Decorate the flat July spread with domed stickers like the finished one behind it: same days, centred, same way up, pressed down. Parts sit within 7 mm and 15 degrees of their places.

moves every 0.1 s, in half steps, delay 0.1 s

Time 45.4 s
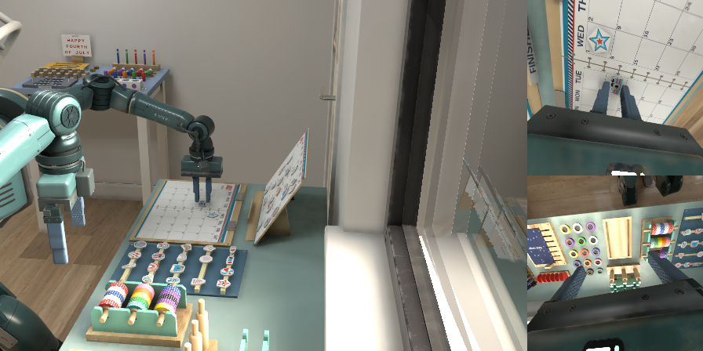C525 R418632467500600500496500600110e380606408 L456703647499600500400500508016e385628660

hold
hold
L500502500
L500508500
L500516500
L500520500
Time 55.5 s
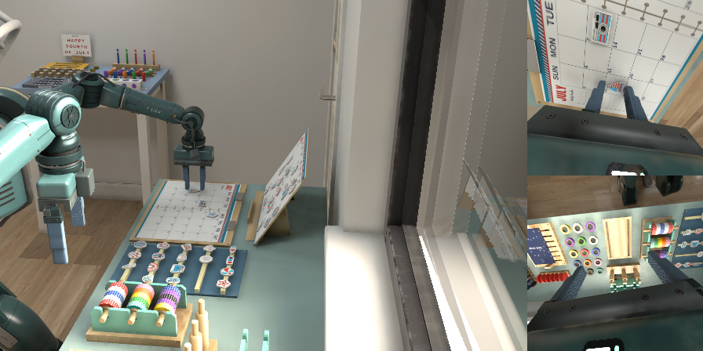C525 R418632467500600500496500600110e380606408 L449703668500600500400500509034e377627664

L500500500500500500478
hold
hold
hold
hold
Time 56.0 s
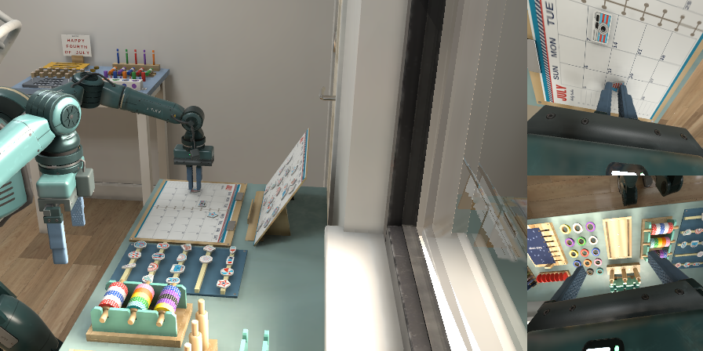C525 R418632467500600500496500600110e380606408 L449703668500600500400500509012e377627664

hold
L500506500
L500514500
L500518500
L500520500
L500522500
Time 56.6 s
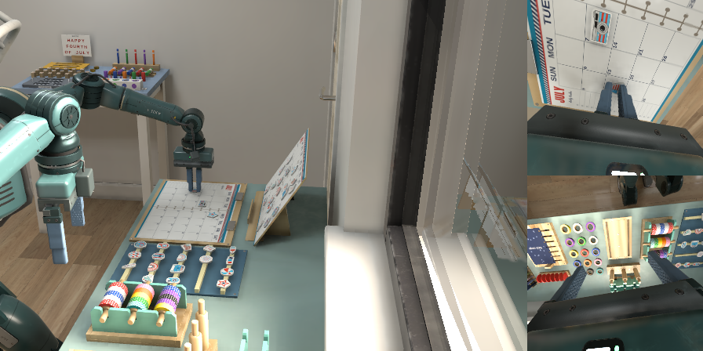C525 R418632467500600500496500600110e380606408 L449704668500600500400500509012e377628664

hold
L500512500
L500492500
L502478488500500500529
L508474465500498500500
L512480438500496500500
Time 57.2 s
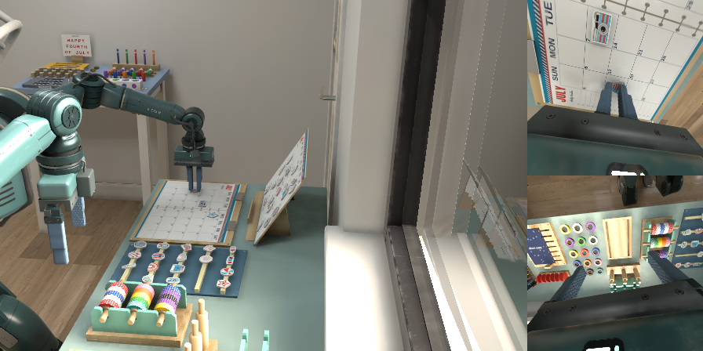C525 R419632467500600500496500600110e380606408 L449703667500600500400500509012e377628664

L517484416500496500500
L518484402500496500500e527486485
L518484398500496500500
L518486398500496500500
L520488399
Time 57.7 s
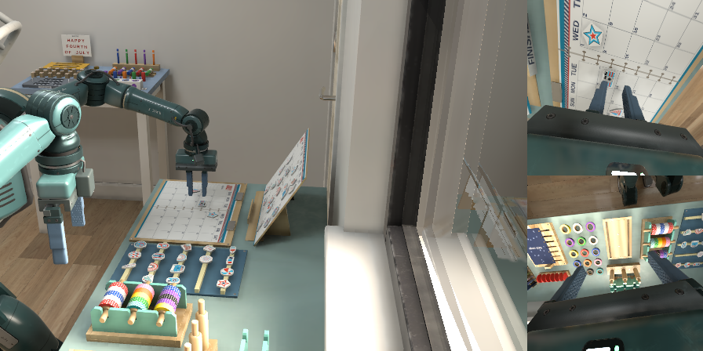C525 R418632467500600500496500600110e380607408 L453698645500600500400500505032e382625661

L520490399500496500500
L519494396
L519498396500496500500
L520500399498496499500e554490457
L520504399498496499500
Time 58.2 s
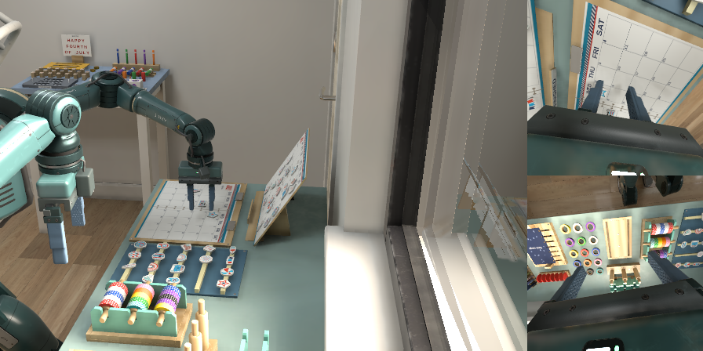C525 R418632467500600500496500600110e380606408 L459696618500600501400500502041e395624653

L520506399500496500500
L520508399
L520510399498496499500
L516510410498496499500
L513508427500496500500
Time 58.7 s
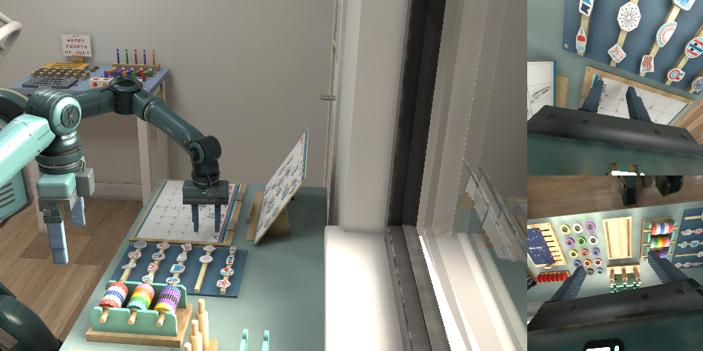C525 R419632467500600500496500600110e381607408 L464697591500600500400500499041e409624639

L509506452
L505502480
L502500497
hold
hold
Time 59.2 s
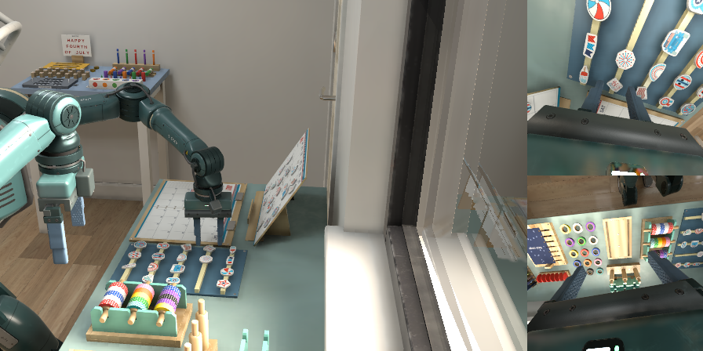C525 R418632467500600500496500600110e381607408 L466699580499600500400499497041e415625631

hold
hold
L499500502
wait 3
L500512500
L502524501
L500524500
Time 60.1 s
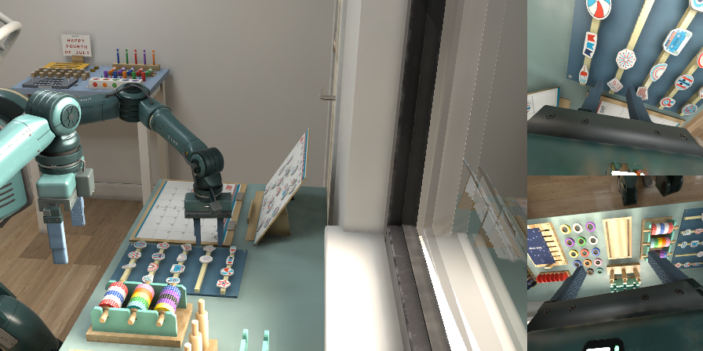C525 R418632467500600500496500600110e380607408 L466700580499600500400500497041e415625631

L500514500498498499500
hold
L500502500500500500500
L500500500
L500500500500500500485
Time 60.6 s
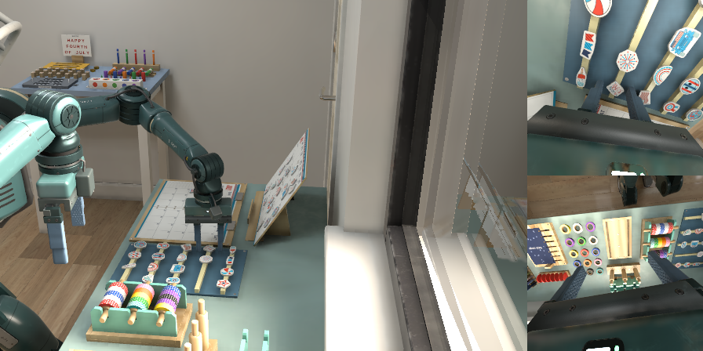C525 R418632467500600500496500600110e380607408 L466703580500600500400500496041e415627631

hold
hold
hold
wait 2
L500494500500500500496
L500482500
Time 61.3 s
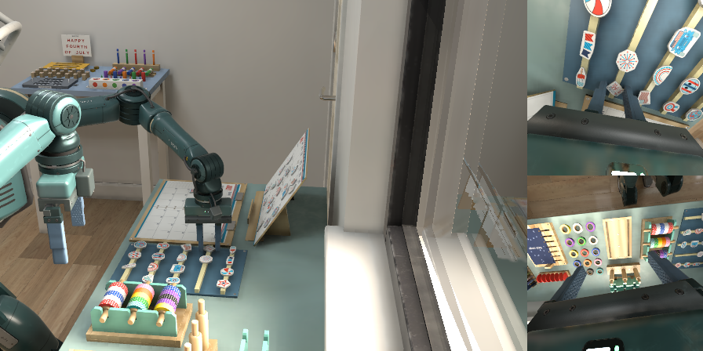C525 R418632467500600500496500600110e380607408 L466703580500600500400500496030e415627631

L499476511
L494482531
L489492553
L484502574e466494548
L484510578e465496547
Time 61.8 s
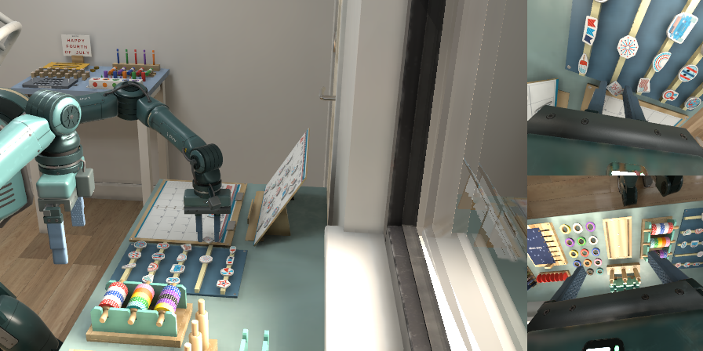C525 R418632467500600500496500600110e381607408 L465699586500600500400500496029e411625636

L486516566
L490516543
L495510518
hold
hold
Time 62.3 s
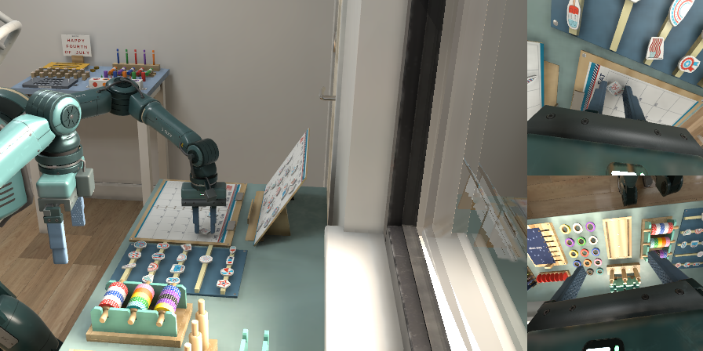C525 R418632467500600500496500600110e380606408 L462702600500600500400500496029e405626645

hold
hold
L502510501500498500500
L502518501
L500520500500498500500
L498512499500498500510
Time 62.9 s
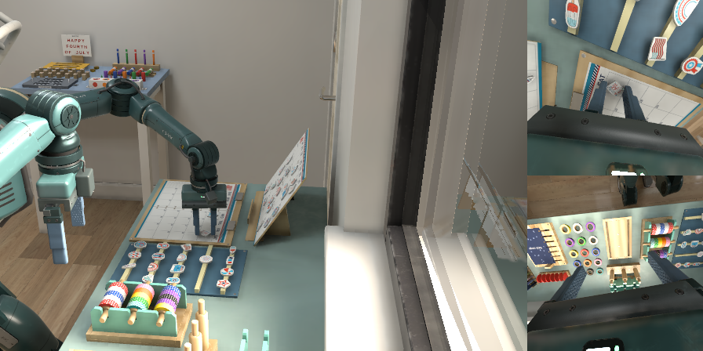C525 R418632467500600500496500600110e380606408 L462704600500600500400500495029e405626644

L498506499500498500505
L500502500500500500500
hold
L500498500
L500490500
